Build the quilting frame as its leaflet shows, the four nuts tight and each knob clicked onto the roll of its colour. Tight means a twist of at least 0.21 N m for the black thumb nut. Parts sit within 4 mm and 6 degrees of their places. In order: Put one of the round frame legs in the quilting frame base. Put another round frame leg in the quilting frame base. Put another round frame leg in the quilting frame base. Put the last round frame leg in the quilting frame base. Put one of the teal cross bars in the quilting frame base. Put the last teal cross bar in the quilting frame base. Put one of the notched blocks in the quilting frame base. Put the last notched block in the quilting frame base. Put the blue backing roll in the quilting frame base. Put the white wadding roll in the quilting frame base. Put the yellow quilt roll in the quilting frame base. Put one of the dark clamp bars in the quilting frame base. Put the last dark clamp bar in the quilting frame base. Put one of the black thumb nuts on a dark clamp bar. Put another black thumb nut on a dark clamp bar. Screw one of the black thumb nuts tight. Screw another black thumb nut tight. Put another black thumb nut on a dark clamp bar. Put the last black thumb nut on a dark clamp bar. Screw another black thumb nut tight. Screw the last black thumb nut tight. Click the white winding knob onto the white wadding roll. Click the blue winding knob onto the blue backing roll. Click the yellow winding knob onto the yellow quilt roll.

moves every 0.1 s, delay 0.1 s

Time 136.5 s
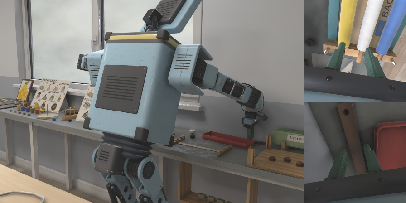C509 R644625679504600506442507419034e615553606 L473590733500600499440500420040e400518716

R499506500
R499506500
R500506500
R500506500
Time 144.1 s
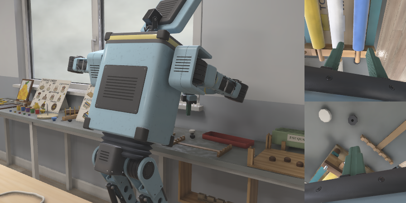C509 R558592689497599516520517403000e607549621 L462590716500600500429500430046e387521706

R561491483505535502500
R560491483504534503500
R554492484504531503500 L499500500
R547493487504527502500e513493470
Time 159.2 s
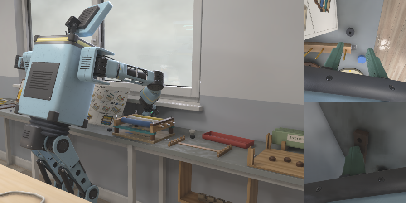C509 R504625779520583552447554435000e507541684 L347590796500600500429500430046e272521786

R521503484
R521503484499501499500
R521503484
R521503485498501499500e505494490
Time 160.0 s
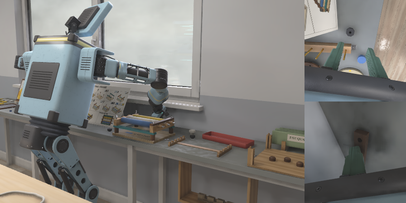C509 R521625766523583551447555435000e511538674 L347590796500600500429500430046e272521786

R520503485499501499500
R519503486
R515503489
R510503492499501500500
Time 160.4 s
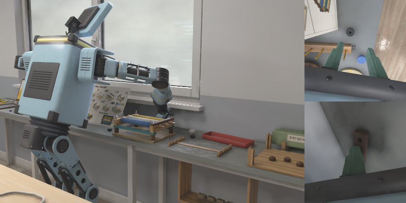C509 R529625761525583550447555435000e513537670 L347590796500600500429500430046e272521786

hold
hold
hold
R501505494495498501500
R501507488491495501500
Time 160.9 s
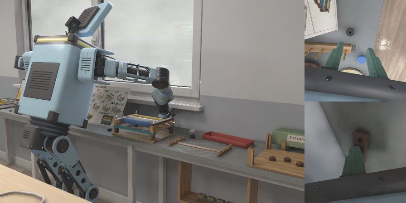C509 R530625760525583549447554435000e513536670 L347590796500600500429500430046e272521786

R499507484489493502500
R499507481488492503500
R500507479487491503500
R500507478487491503500
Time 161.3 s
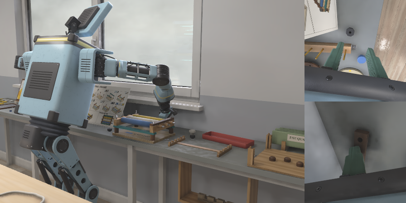C509 R530626754518591539454542422000e513531670 L347590796500600500429500430046e272521786

R499507479487491504500
R499507479488491505500
R499506481489492505500
R499505483490493504500e499499504
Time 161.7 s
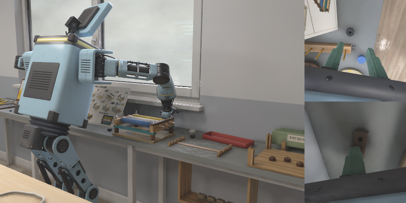C509 R530626747508597524464526410000e514530670 L347590796500600500429500430046e272521786

R499502489493495503500
R499498494497498501500
R500494498
R500492500
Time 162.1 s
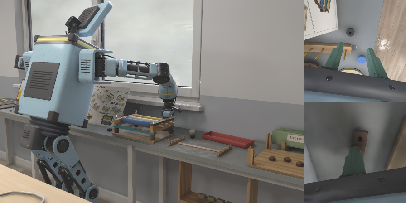C509 R529626743505598517468518407000e514529670 L347590796500600500429500430046e273521786

R499495501
hold
hold
hold
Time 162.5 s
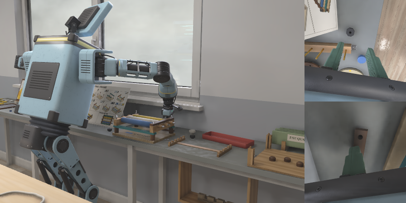C509 R529624743505598517468518407000e514528670 L347590796500600500429500430046e272521786

R499499500497505501538
R498498500494510502500
R496497500492515503500
R495497500491518504500
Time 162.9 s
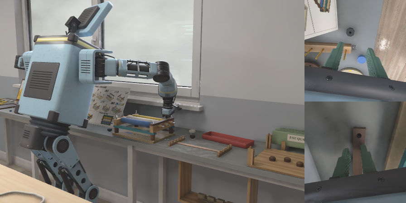C509 R528623743504600509455510411037e513528673 L347590796500600500429500430046e272521786

R495497500492515504500
R497498500494511503500
R498499500
R499500500499501500500
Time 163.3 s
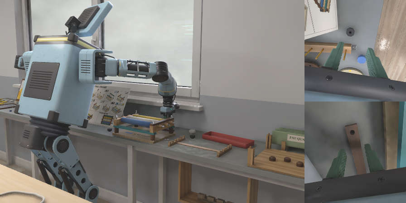C509 R527622743500600500440500420038e511528678 L347590796500600500429500430046e272521786

hold
hold
R494503505e498498506
R488506509
R485509512
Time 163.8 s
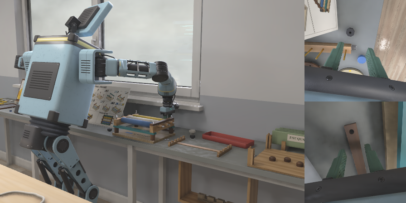C509 R525623744500600500440500420038e511528680 L347590796500600500429500430046e272521786

R484512512
R489513508
R496513503
R500508500
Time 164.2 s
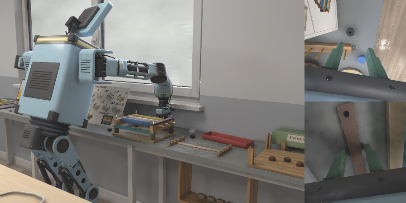C509 R520628749500600500440500420038e509532685 L347590796500600500429500430046e272521786

hold
hold
R500500500500501500462
hold
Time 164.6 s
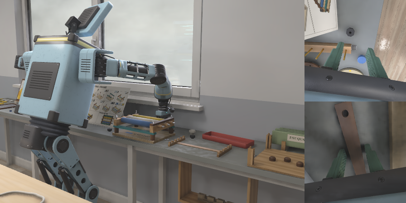C509 R520629748500600500440500420038e509532685 L347590796500600500429500430046e272521786

R500500500500500500500
hold
hold
hold
R500492500
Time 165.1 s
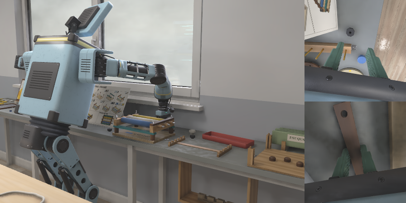C509 R520629748500600500440500420023e509532685 L347590796500600500429500430046e272521786

R500481500
R500468500e505478493
R499458500e506474491
R497449499e505469487
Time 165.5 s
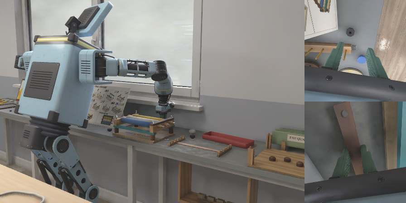C509 R520616749500600500440500420023e511524681 L347590796500600500429500430046e272521786

R493446497500502500500
R479452494500513500500
R463465489499524501500
R452478486499530501500e501480489
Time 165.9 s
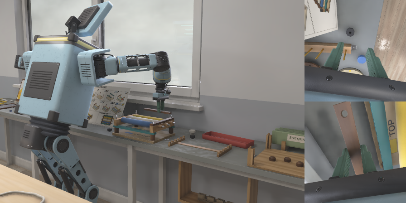C509 R510596746500600500426501433023e512512674 L347590796500600500429500430046e273521786

R447491485500533500500e499484496
R445497485500534500500
R445497485500534501500
R445498484500534501500
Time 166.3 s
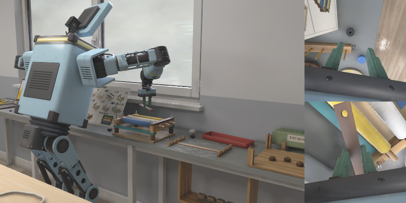C509 R489593740500600500404501471023e512507673 L347590796500600500429500430046e272521786

R445498485500534501500e495492512
R446497486500534501500e493491517
R447498486500533500500e493494520
R451500486500532500500e491496523
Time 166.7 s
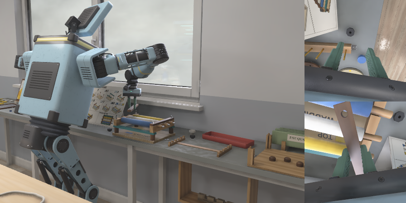C509 R463592732500600500404500528023e509503680 L347590796500600500429500430046e273521786

R456500487500532501500
R466503490500525501500
R479508494
R489506498
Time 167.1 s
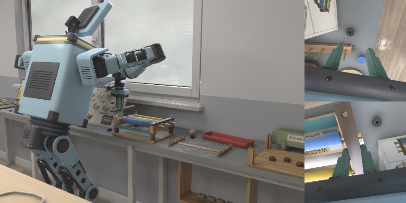C509 R448593728499600500419500558023e506503688 L347590796500600500429500430046e273521786

hold
R499500500501501500500
hold
R501500500500500500500
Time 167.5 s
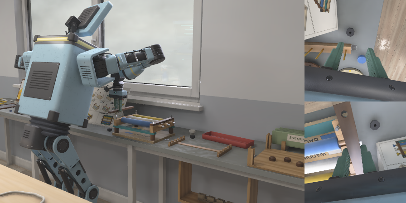C509 R446594728499600501419499559023e505505690 L347590796500600500429500430046e273521786

R503501500
R507502500
R513503501
R517504502
